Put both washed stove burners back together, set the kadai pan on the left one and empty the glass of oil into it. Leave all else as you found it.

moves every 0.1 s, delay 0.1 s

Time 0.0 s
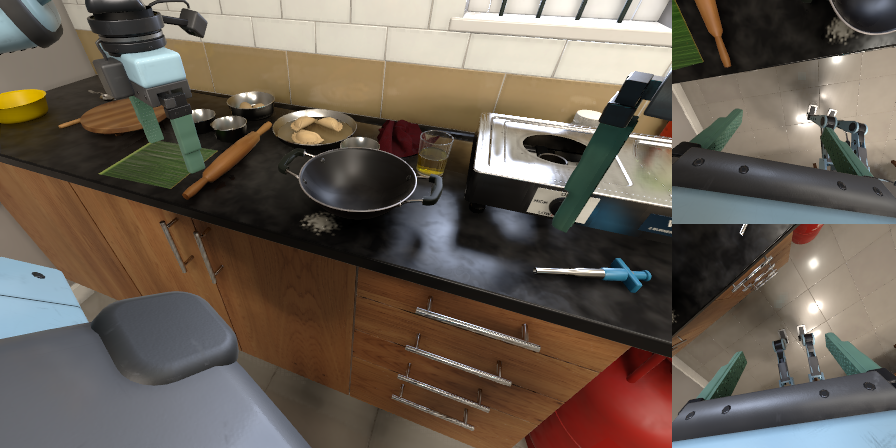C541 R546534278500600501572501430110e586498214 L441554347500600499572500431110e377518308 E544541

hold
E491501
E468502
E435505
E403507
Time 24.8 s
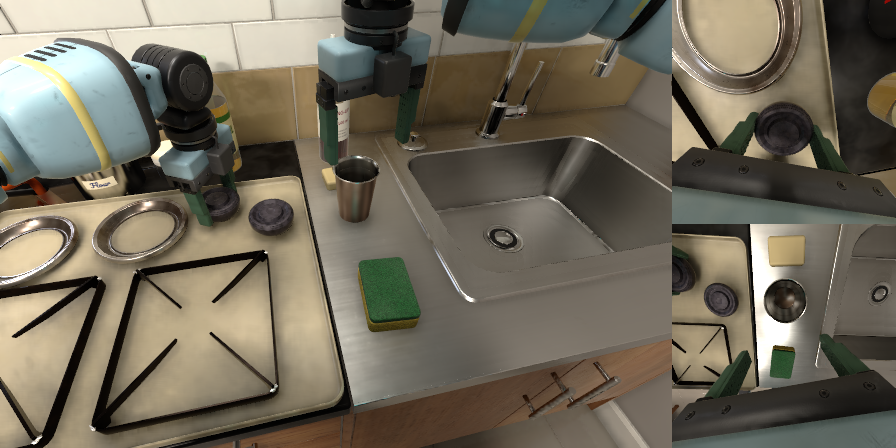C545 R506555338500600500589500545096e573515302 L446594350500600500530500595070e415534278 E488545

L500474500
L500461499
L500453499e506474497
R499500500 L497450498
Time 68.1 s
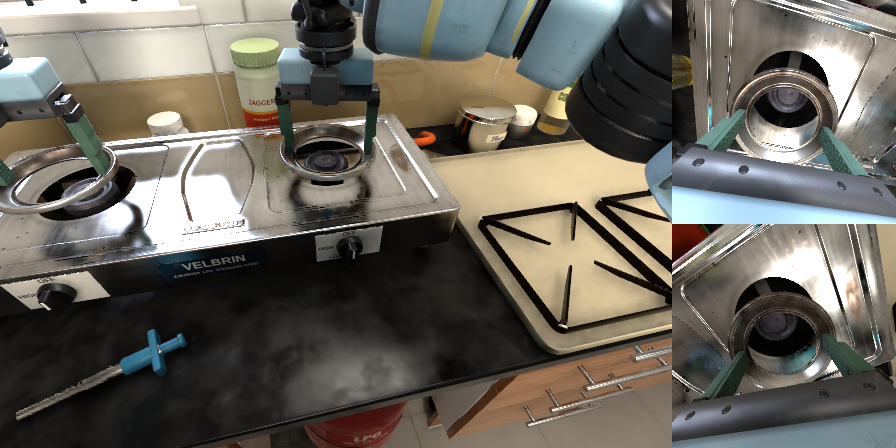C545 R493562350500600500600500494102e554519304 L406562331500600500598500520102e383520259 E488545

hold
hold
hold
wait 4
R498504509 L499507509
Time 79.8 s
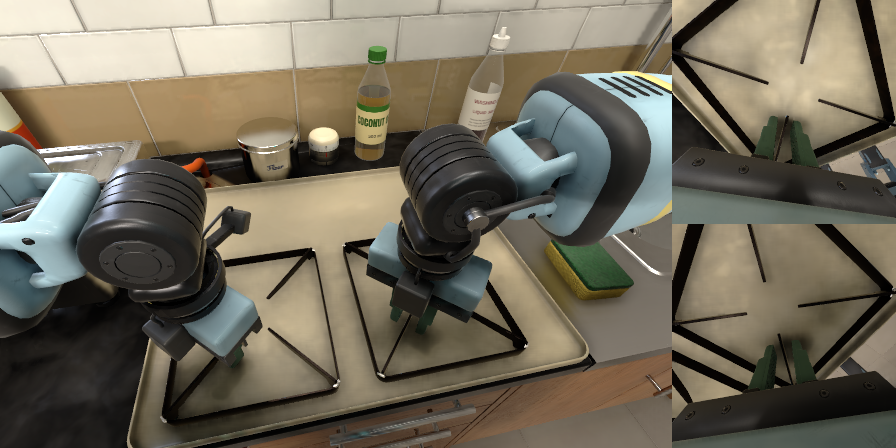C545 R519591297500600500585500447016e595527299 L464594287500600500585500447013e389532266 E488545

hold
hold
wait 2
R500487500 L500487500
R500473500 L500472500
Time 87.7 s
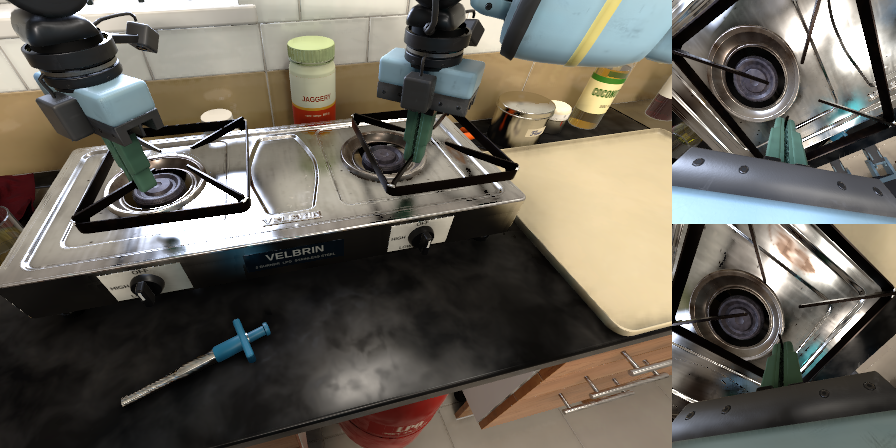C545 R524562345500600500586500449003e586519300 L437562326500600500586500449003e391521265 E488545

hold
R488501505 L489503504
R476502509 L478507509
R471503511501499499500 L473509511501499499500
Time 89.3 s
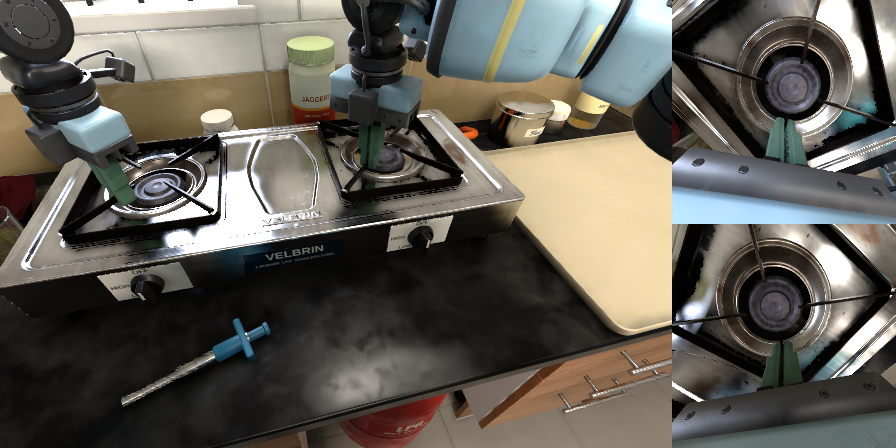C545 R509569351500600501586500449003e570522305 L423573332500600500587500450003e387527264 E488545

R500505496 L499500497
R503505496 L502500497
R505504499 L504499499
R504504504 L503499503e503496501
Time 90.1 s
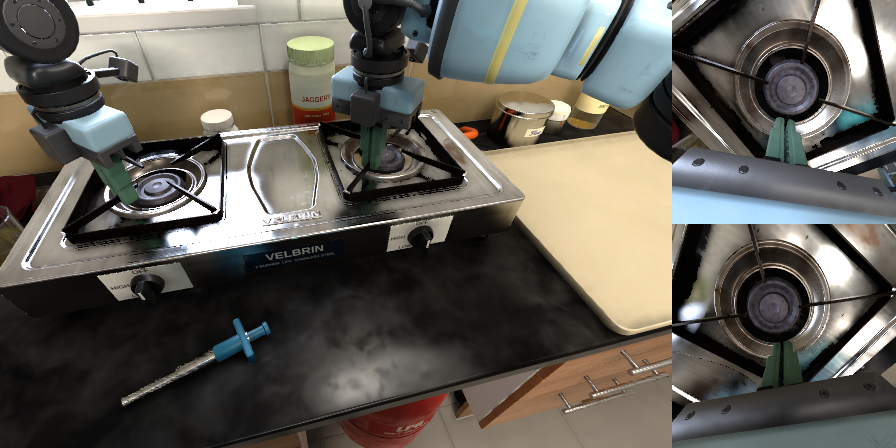C545 R510569351500600500587500450003e570522305 L424573332500600500587500450003e387527264 E488545

hold
hold
L500499500
R499503500499500500519 L500500500500500500519
hold
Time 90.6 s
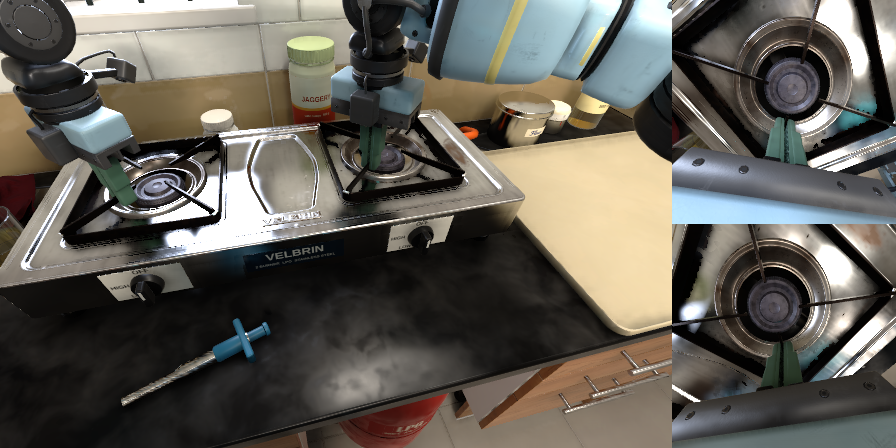C545 R509569351500600500587500450003e571522305 L424573331500600500587500450004e387527264 E488545

R500502501
hold
R499498499500500500516 L499498499
R495491496500499500500 L497486497500499500500
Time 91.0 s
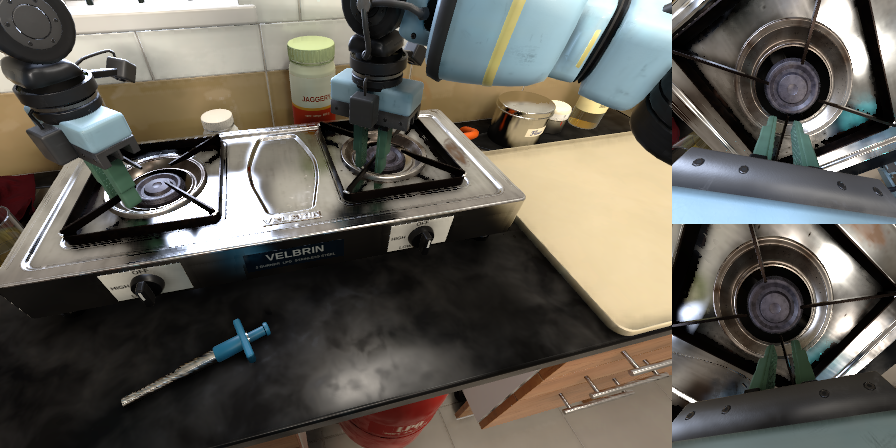C545 R509570351500600500587500450029e570523305 L424573331500600500587500450022e387527264 E488545

R488484491500496500500 L492476492500496500516
R476485480500491500500 L479480480500490500500
R464490470500487501500 L467489468500485500500
R457493465500485500500e478491499 L460494463500482499500e465499462
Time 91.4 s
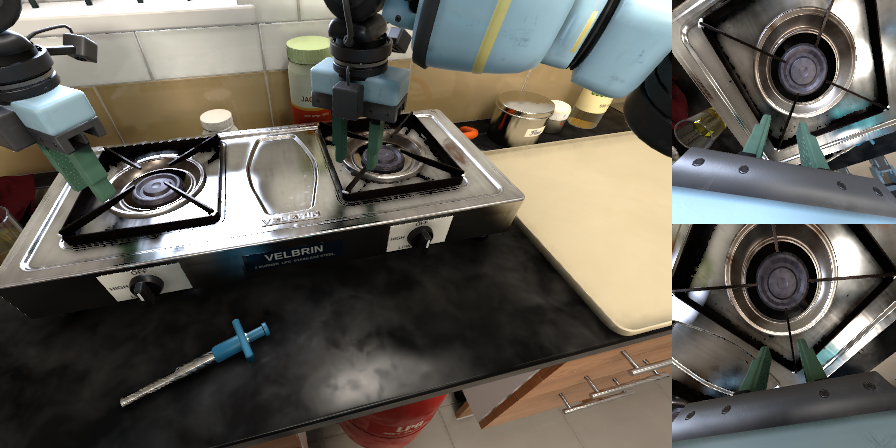C545 R501565344500600500591500459038e567520304 L417565325499600500591501460038e383524260 E488545

R457493465500485500500 L460495462500482499500e467497460
R458492466500485500500 L462495462500482500500
R459493467500485500500 L462495463499482500500
R458493466500485501500 L461494463499482500500
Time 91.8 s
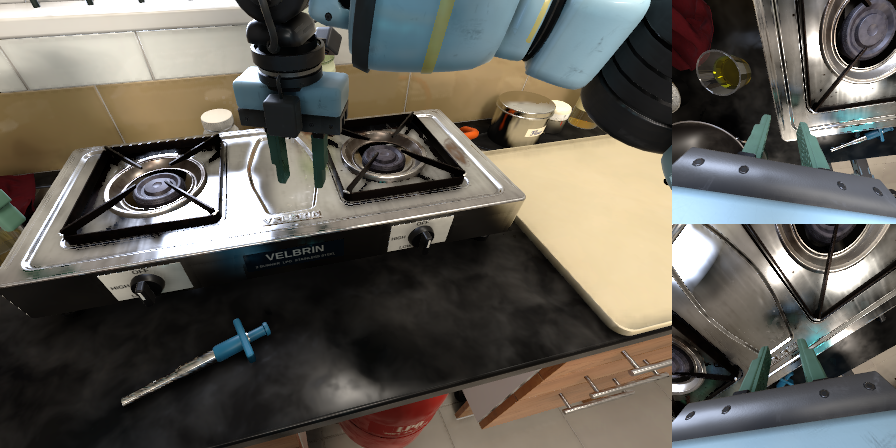C545 R483561329500600500598500481038e556517304 L400562309500600501599500486038e368524242 E488545

R458493466500486501500 L461494463499482500500
R459492466500486500500 L462494463500483500500
R458493466499485500500 L464495465500484500500
R458493466499485500500 L478498479499490500500
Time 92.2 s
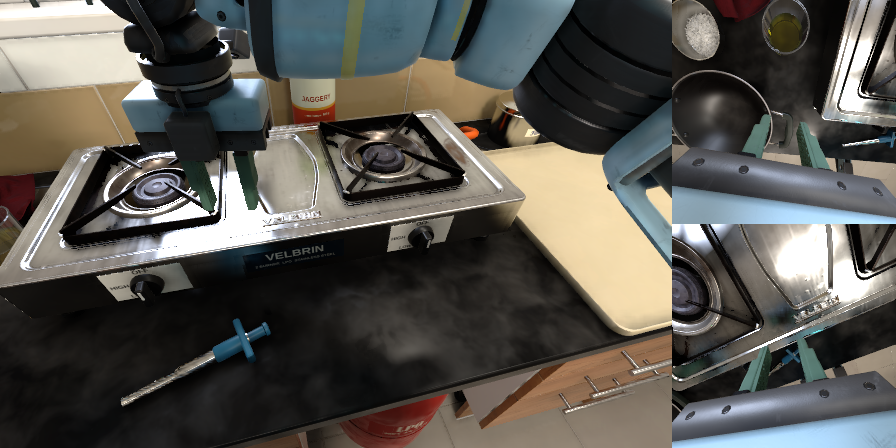C545 R464558314500600500600500503038e541515301 L382559292500600501599500514038e359527224 E488545

R462494468500486500500e464494484 L493499494
R477496481500492500500
L501500501500500500500
R500500500500500501500
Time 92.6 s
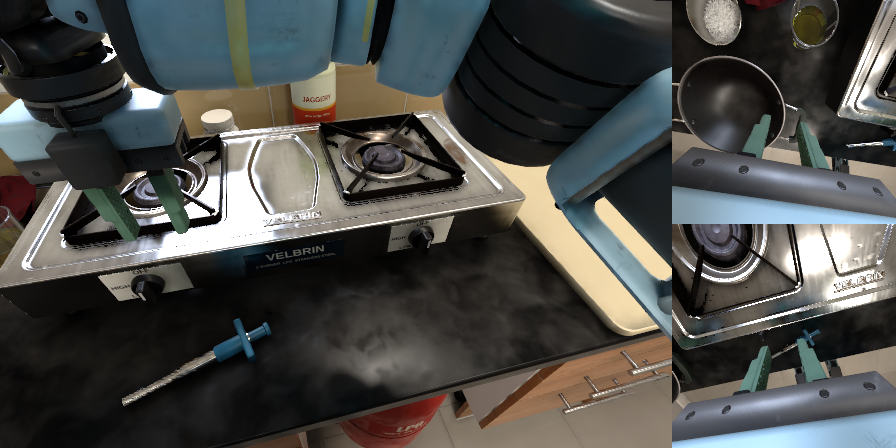C545 R451556303501600500598499519038e526513295 L379559289500600500598500519038e357528219 E488545

hold
hold
hold
B500503500
B500507500
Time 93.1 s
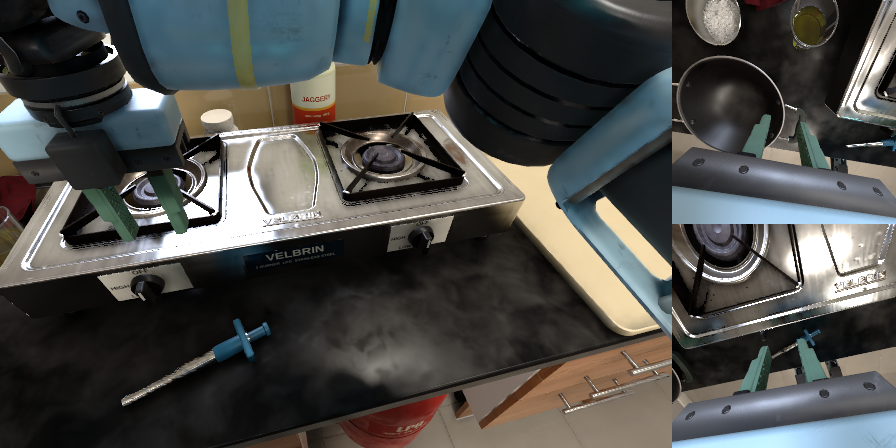C545 R451556303500600500598500519038e526513295 L379559289500600500598500520038e357528218 E488545

B500512501
B499517501
B499522501
B499525501
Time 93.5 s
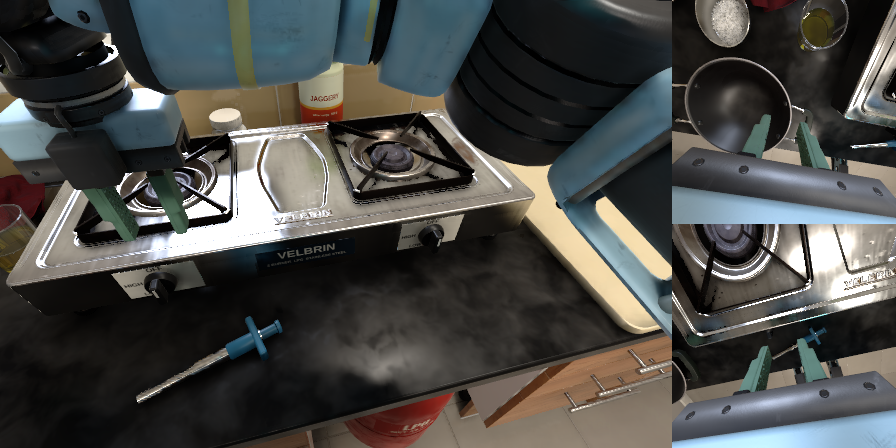C545 R451556303500600500598500519038e526513295 L379559289500600500598500519038e357528218 E488545

B499528502
B499531502
B499534502
B499536502
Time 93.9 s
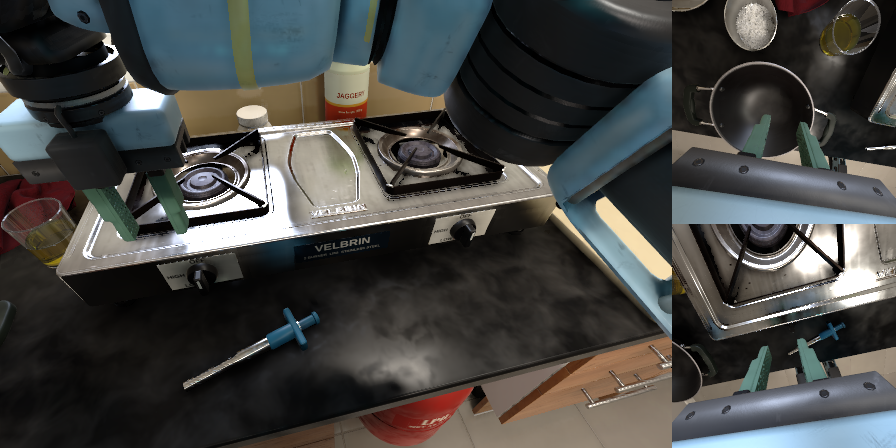C545 R451556303500600500598500519038e526513295 L379559289500600500598500519038e357528218 E488545

B499536502
B499536502
B499535502
B499534502
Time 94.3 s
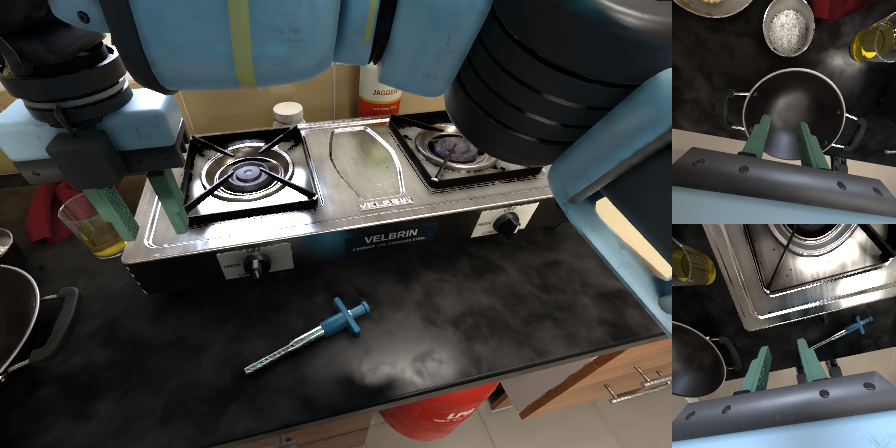C545 R451556303500600500598500519038e526513295 L379559289500600500598500519038e357528218 E488545

B499532502
B499530502
B499527501
B499523501
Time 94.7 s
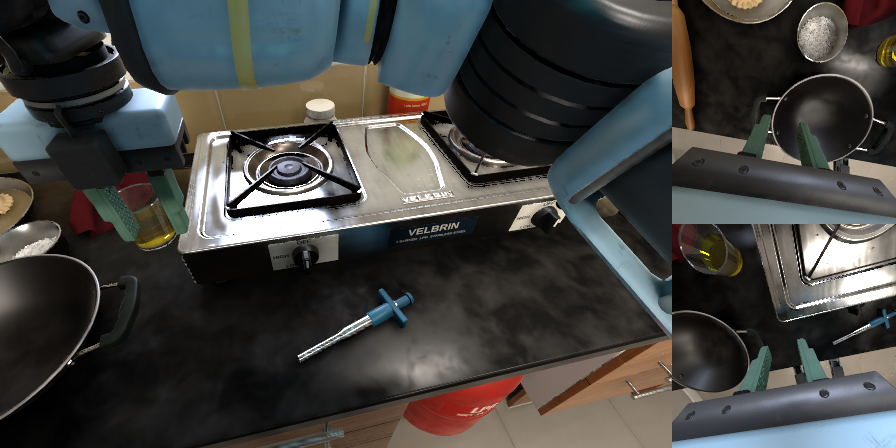C545 R451556303500600500598500519038e527513295 L379559289500600500598500519038e357528218 E488545

B499518501
B500514501
B500509500
B500504500
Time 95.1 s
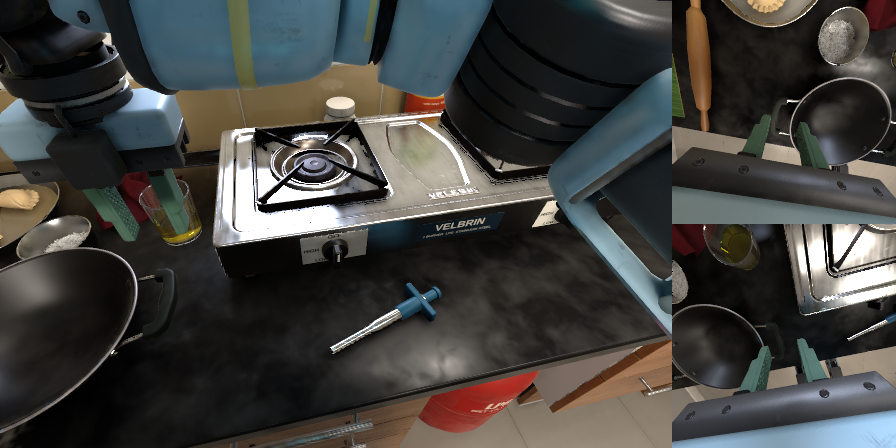C545 R451556303500600500598500519038e527513295 L379559289500600500598500519038e357528219 E488545

hold
hold
hold
hold
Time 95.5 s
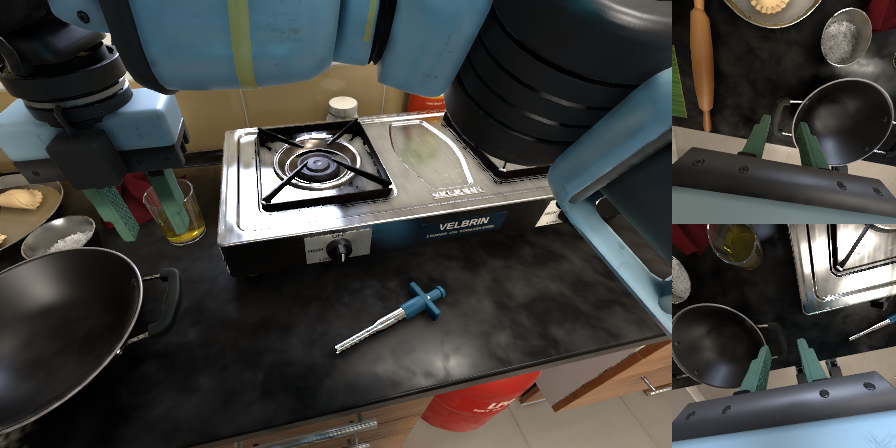C545 R451556303500600500598500519038e526513295 L379559289500600500598500519038e357528218 E488545

R499512493 L499512493
R499524487 L498524486
R498528485500499500500 L497528483
R498526485 L498526485500499500500
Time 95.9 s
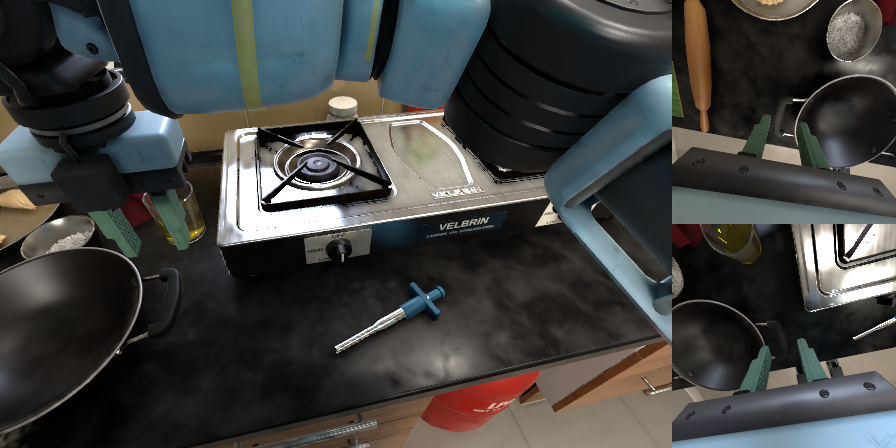C545 R450561300500600500598500519038e527515296 L378564286500600500598500519038e356530215 E488545

R499516491 L499516491
R500506497
L500500500
hold
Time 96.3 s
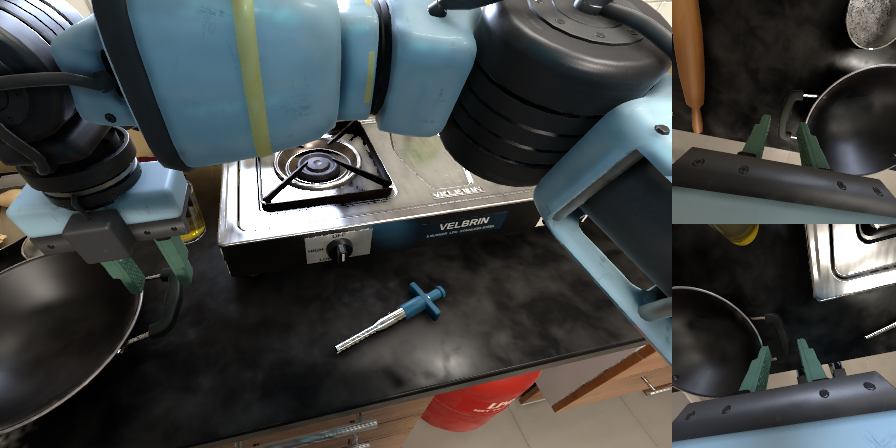C545 R450569296500600500598500520038e527519297 L378572282500600500598500520038e354533210 E488545

R500502500 L500502500
R500514500 L500515500
R501527500 L500527501
R501530500 L500529501
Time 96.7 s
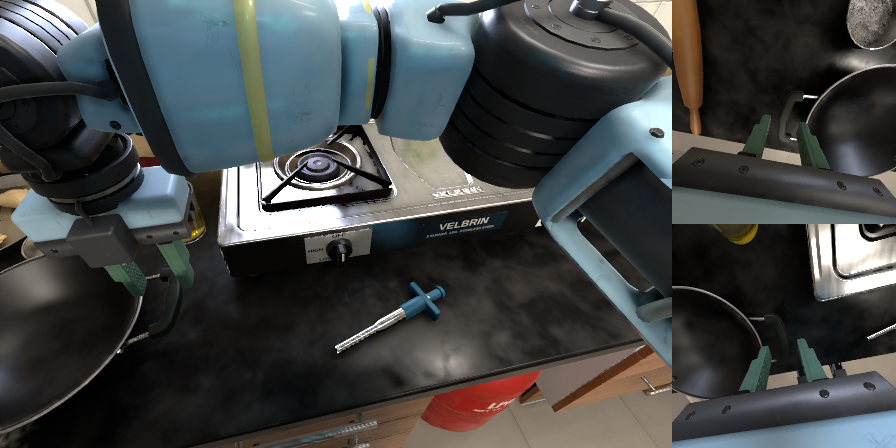C545 R450571297500600500598500520038e527520298 L378574282500600500598500520038e354534209 E488545

R500524500 L500525500
R500514500 L500514500
L500504500
hold
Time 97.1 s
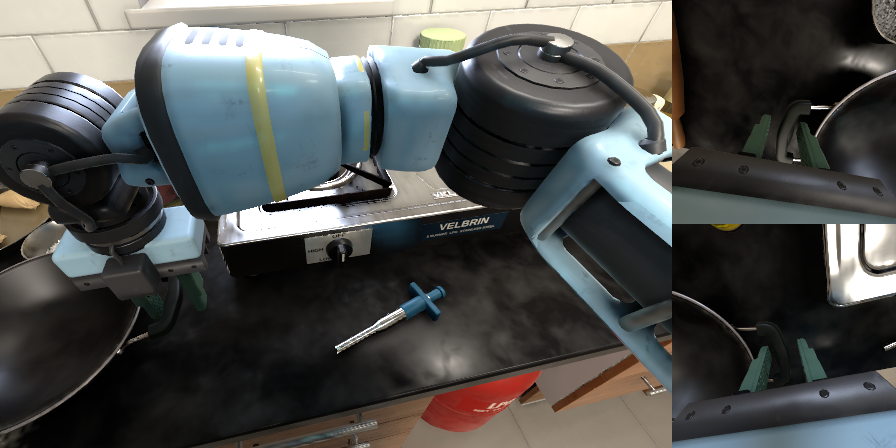C545 R450582296500600500598500520038e527525299 L378584282500600500598500520038e354537208 E488545

R500500500500500500462 L500500500500500500462
hold
hold
hold
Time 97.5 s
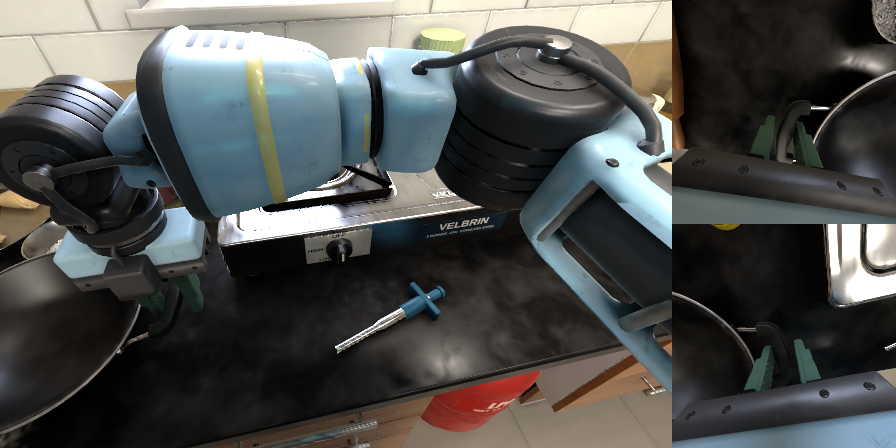C545 R450582297500600500598500520022e527526299 L378585282500600500598500520019e354537208 E488545

hold
hold
hold
hold
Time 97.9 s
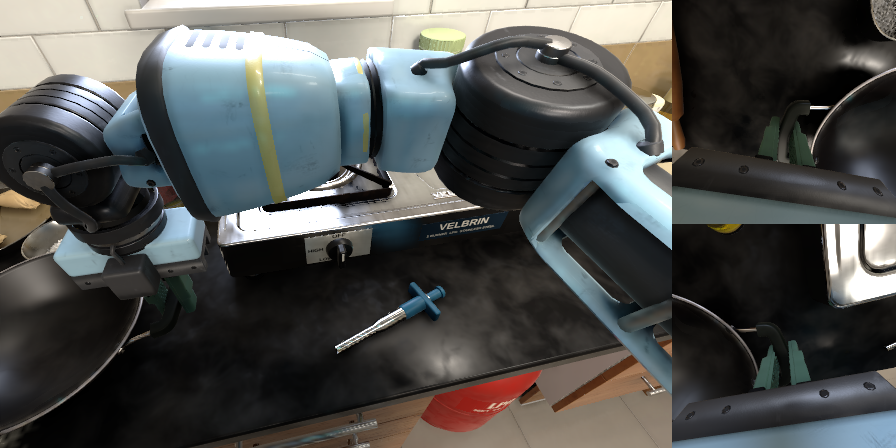C545 R450582297500600500598500518014e527526299 L378585282500600500598500519014e354537208 E488545

R501490499 L499490501
R501478499 L499479501
R501464498 L499465500e502489503
R501456498 L499455500e502486505
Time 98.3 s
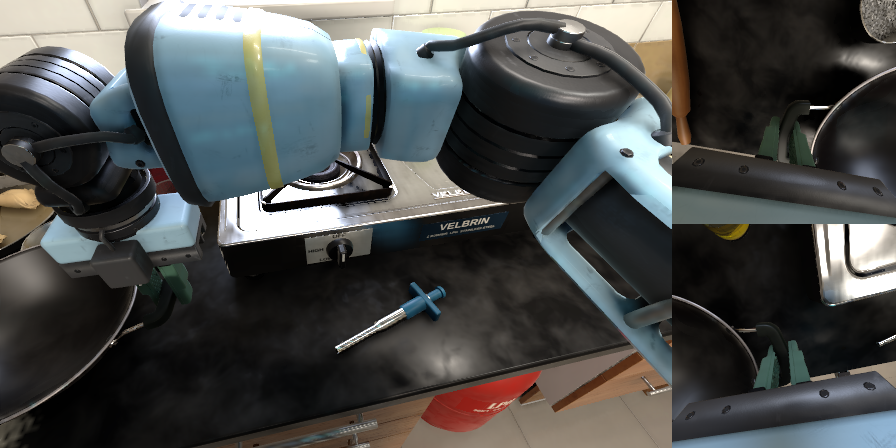C545 R450576297500600500598500517014e527523298 L378579282500600499598500519014e354536209 E488545

R502452500 L500451502e503485510
R505453502 L503452504e504485514
R513457509 L510457511e506483520
R521464517 L519463518
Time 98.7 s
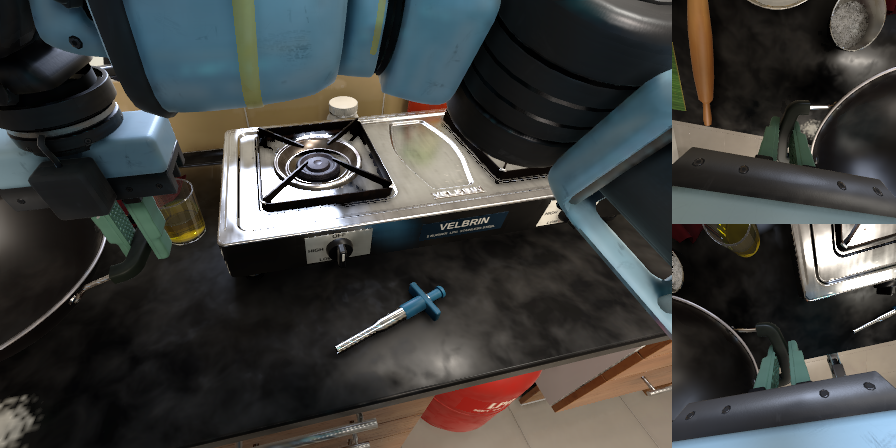C545 R451556298500600500598500518014e527514296 L379559283500600500598500519014e355530213 E488545

R529476524 L527475526
R534486529 L531485531
R536494530e530497509 L533493533
R537497530 L534496533501499500500
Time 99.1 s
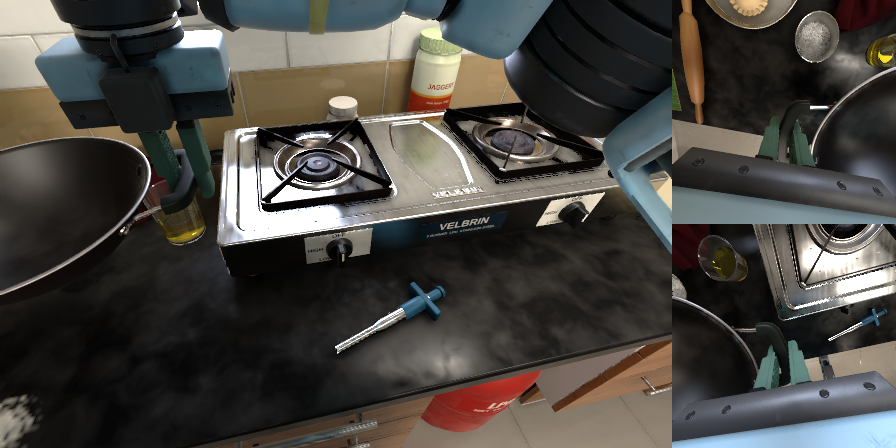C545 R464547309499600500598501518014e536510298 L392550294500600499598500519014e360523227 E488545

R537498530 L534497533
R537498530 L534498533e523489534
R537498531 L534498533e525490533
R537498531 L534497533e528490533
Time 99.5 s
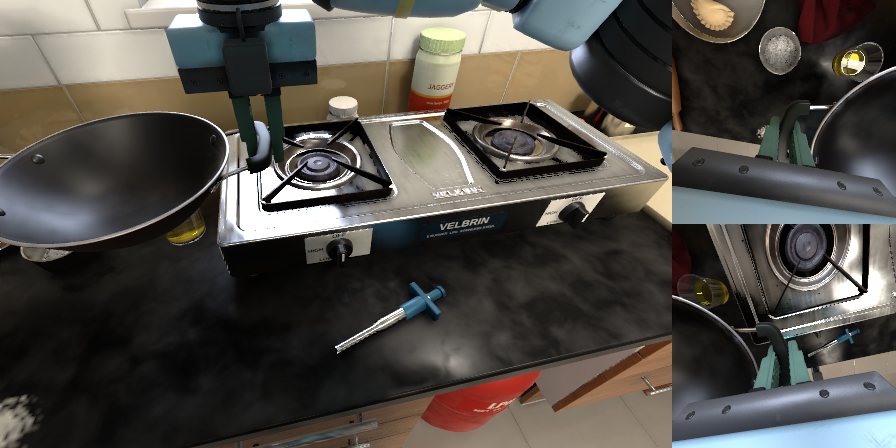C545 R479547323499600500598501518014e550511301 L407550308500600499598500518014e369519242 E488545

R537498531 L534497533
R537498530500498499500 L534497533
R537499530 L534498533
R537499531 L534497533
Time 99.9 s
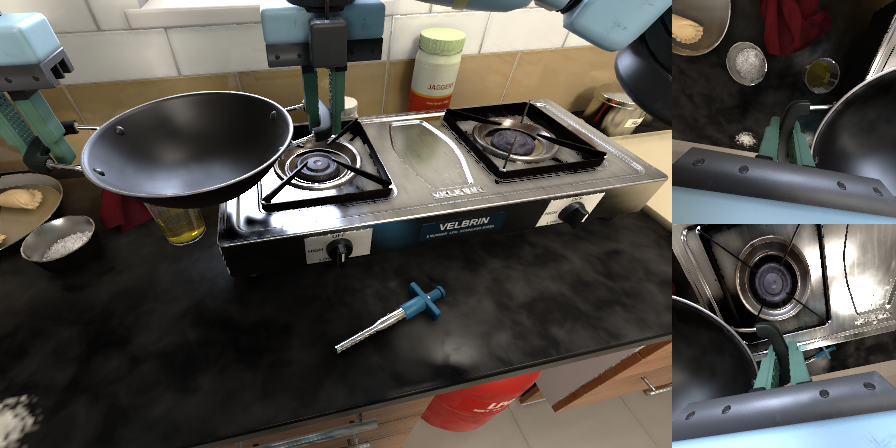C545 R495546336500600501599500517014e560512302 L423549322500600499598500518014e383516257 E488545

R537498531 L534497534
R537498531 L534497534
R537498531 L534498533e549494523
R535498529 L533498532501498500500e553495520
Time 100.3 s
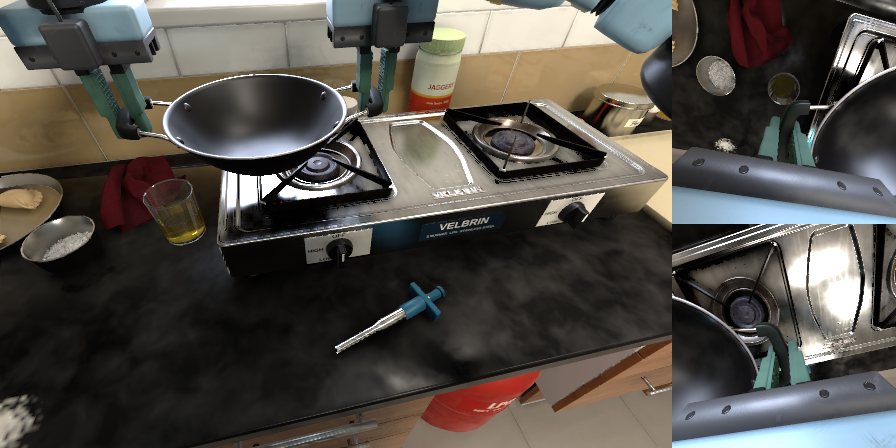C545 R510546351500600501599500517014e566514303 L438549336500600499598500518014e401515269 E488545

R529498523 L526497526e548497515
R522499517 L520498521
R519498515499497499500 L516497518
R517498513 L515498516501498500500
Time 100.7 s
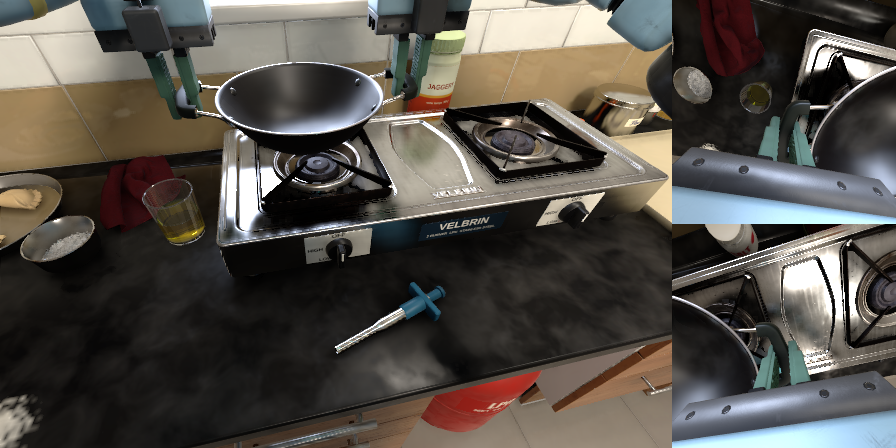C545 R522546361500600501599500517014e568515303 L450549346500600499598500517014e422514276 E488545

R511499507 L509499510
hold
L498498501
hold
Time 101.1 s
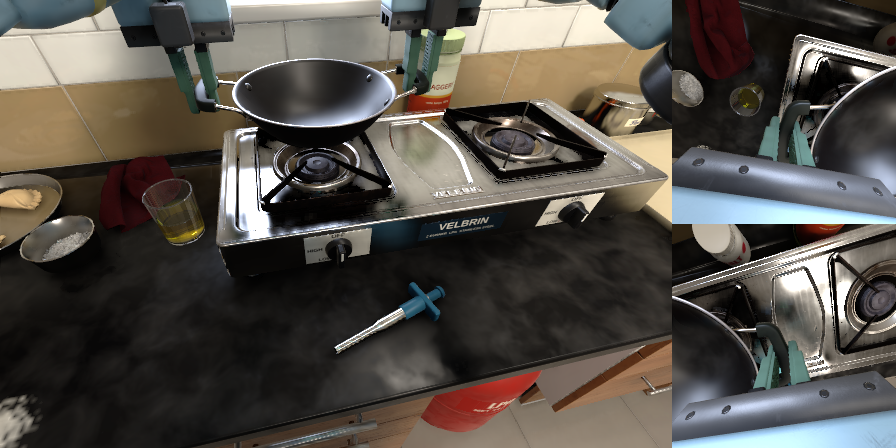C545 R525546364500600500599500517014e566515303 L453549349500600499598500517014e435514277 E488545

hold
R502510499 L500509501
R502519499 L500519501
R501519499 L499519501
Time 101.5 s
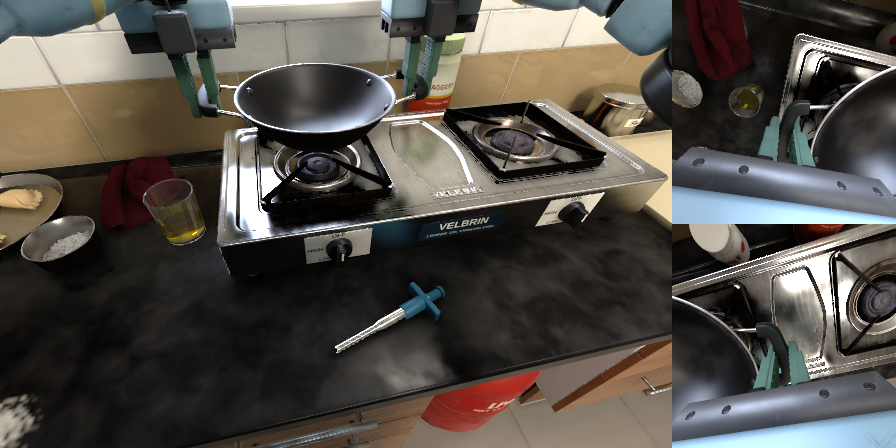C545 R526549364500600500599500517014e567516303 L453552349500600499598500517014e433515278 E488545

R500512498500497500519 L498512501500498500519
R500505498 L498505500
R501502498
hold
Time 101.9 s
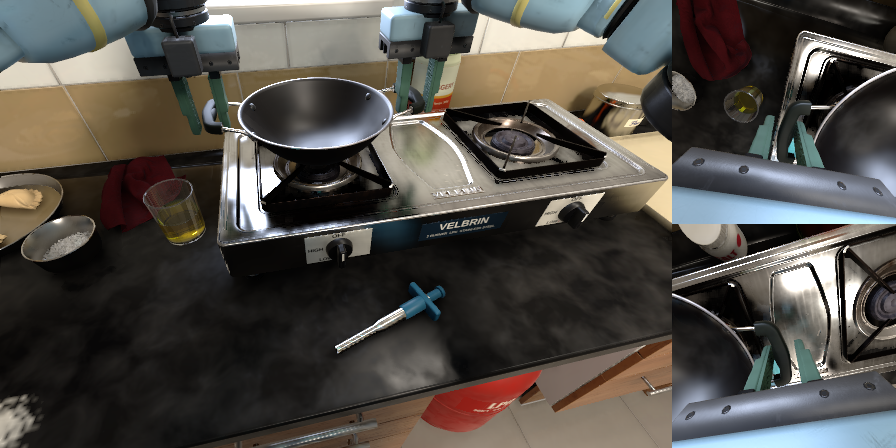C545 R526553364500600500598500518033e570519304 L453556350500600499598500518033e429518278 E488545

hold
hold
R501483499 L499482500
R503467496500500500540 L498465499501501500540
R512472484500500500540 L499468497503508500540
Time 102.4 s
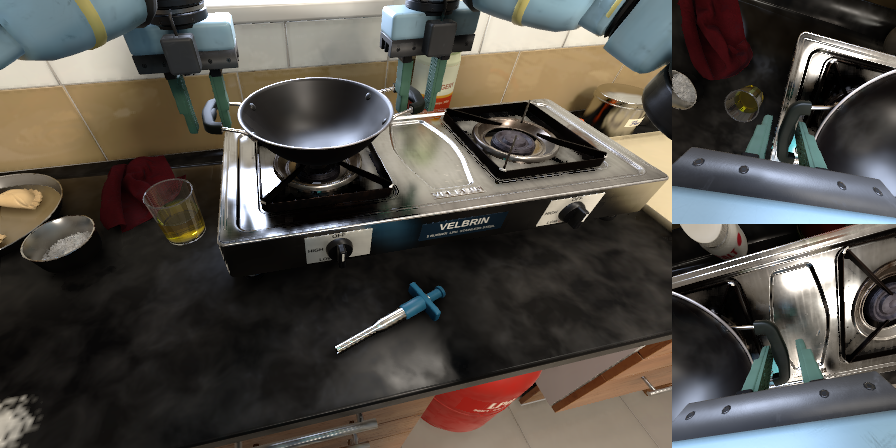C545 R526551363500600500598499519033e570518303 L453554350500600499598500519033e431517278 E488545

R524490472500500500540e543494491 L499483496504517500540
R531499466500500500540e556496485 L499492497506524499539
R534501462500500500540e556495480 L500496497507530499500e464496492
R535502458499500500531e554499477 L499499496508534499500
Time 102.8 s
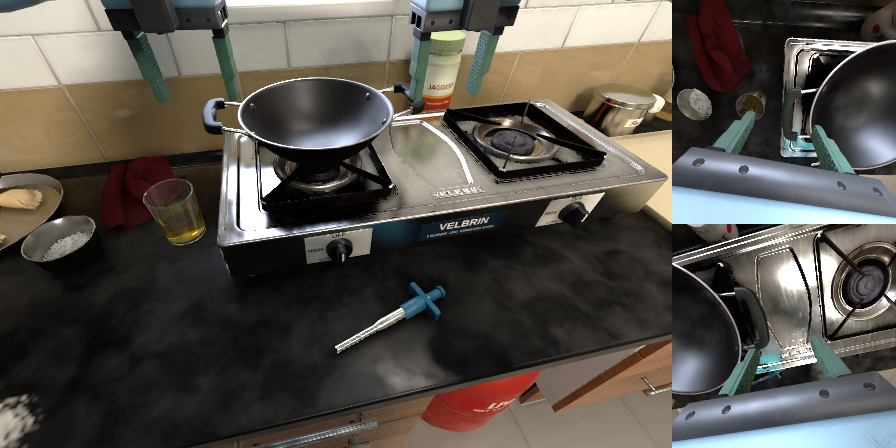C545 R535544353500600501598500520079e584514299 L452544349501600506600499496086e426512276 E488545

R536502457e550504476 L500500496509535499500
R528502468 L501500496509535498500
R513501485 L501500496508535499500
R502501496 L499501496509534501500
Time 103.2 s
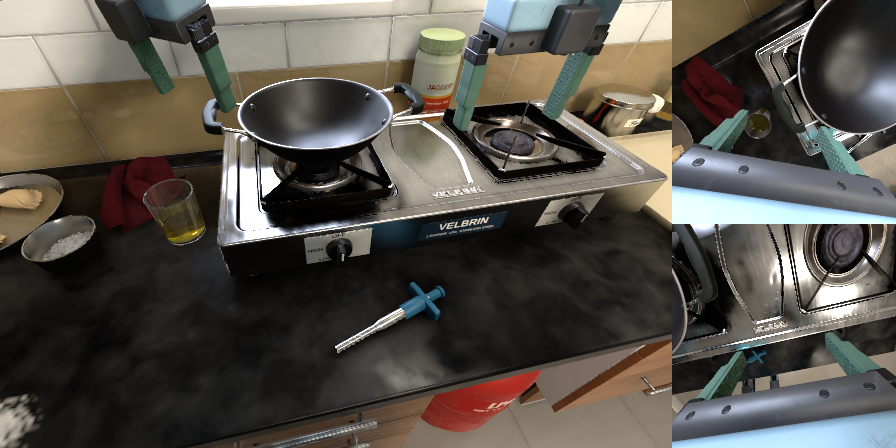C545 R549545336500600501598500520110e604514290 L452544347509598516584501446096e412513273 E488545

L499501496511534503500
R500501500 L500500496513533505500e478503491
L501500496513533505500
L500500496513533505500
